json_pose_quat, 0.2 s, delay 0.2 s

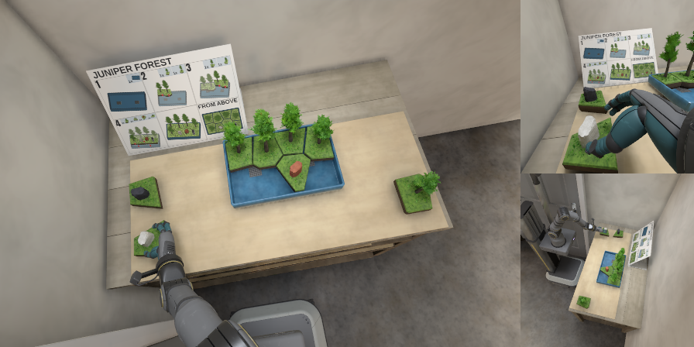R 460 265 106, 31 70 -64, 92 -40 0, 60, tips 13 3 104, 18 76 105, 3 75 105. Base. Camera 260 -72 961, 37 1 -93, -15 -99 -7
{"arm": {"position": [0.460, 0.265, 0.106], "rotation": [0.232, -0.758, -0.497, -0.354], "gripper": 0.060, "thumb": [0.013, 0.003, 0.104], "index": [0.018, 0.076, 0.105], "middle": [0.003, 0.075, 0.105]}, "base": [0.000, 0.000, 0.000]}

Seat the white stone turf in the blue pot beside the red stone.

{"arm": {"position": [0.465, 0.278, 0.094], "rotation": [0.230, -0.757, -0.501, -0.351], "gripper": 0.056, "thumb": [0.013, 0.008, 0.104], "index": [0.018, 0.073, 0.105], "middle": [0.004, 0.073, 0.105]}}
